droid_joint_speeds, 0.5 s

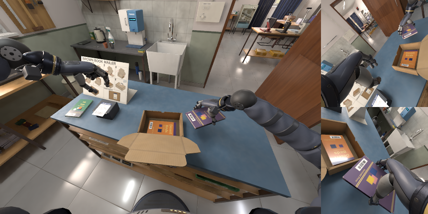R joints 44 61 -42 122 60 -71 25, 497 -230 141, -1 0 -100, 90 43 -1, 96, tips 0 -14 119, 21 112 121, 3 107 123, -13 104 120, -30 110 98. L joints 120 75 -105 111 -63 51 161, 504 251 325, 16 -20 -97, -62 74 -26, 36, tips 15 -21 124, 24 -72 126, 6 -72 125, -10 -40 66, -21 -39 60. Torso joints 726. Base. Head 0 46. Camera 131 0 588, 70 0 -72, 0 -100 0

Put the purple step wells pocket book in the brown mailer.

[0.26, -0.90, -0.40, -0.05, -0.76, -0.74, 0.91, 0.02, 0.000, 0.000, 0.000, 0.000, 0.000, 0.000, 0.000, 0.000, 0.000, 0.000, 0.000, 0.000, 0.000, 0.000, 0.000, 0.00, 0.00, 0.00, 0.00, 0.00, 0.00, 0.00, 0.62, 0.000, 0.000, 0.000, 0.000, 0.000, 0.000, 0.000, 0.000, 0.000, 0.000, 0.000, 0.000, 0.000, 0.000, 0.000, 0.002, 0.000, 0.000, 0.000, 0.00, 0.00]
